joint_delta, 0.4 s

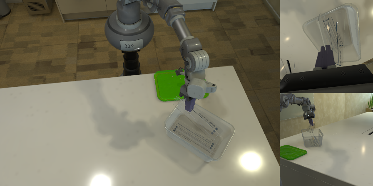R joints -22 61 -15 41 7 60 -20, 748 191 206, 34 -2 -94, -52 82 -21, 1. Torso joints 314. Camera 1149 -66 993, -53 6 -84, 12 99 0

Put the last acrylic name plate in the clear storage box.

R489545528436481499403499
